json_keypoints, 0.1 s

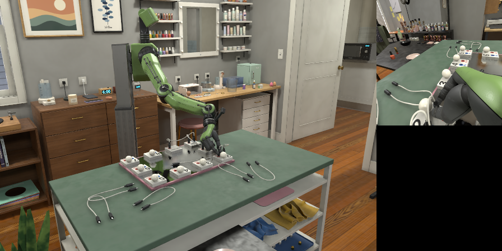R 381 -798 893, 42 -47 -78, -76 -65 -2, 0, tips 15 36 124, 16 57 126, 7 44 66, -10 41 58. Base. Camera 121 -2065 1415, 9 95 -29, 99 -10 -2
{"arm": {"points": [330.3, -741.5, 986.6, 388.2, -791.0, 893.4, 373.1, -804.1, 893.1], "thumb": [14.8, 35.7, 124.3], "index": [16.2, 56.6, 125.6], "middle": [6.6, 44.2, 66.4], "ring": [-9.8, 40.8, 58.0]}, "base": [0.0, 0.0, 0.000]}

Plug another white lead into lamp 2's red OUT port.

{"arm": {"points": [329.5, -741.3, 984.4, 387.6, -790.5, 891.1, 372.5, -803.7, 890.8], "thumb": [17.0, 55.8, 117.0], "index": [19.2, 37.1, 117.1], "middle": [6.6, 44.3, 63.4], "ring": [-9.8, 41.5, 56.8]}}
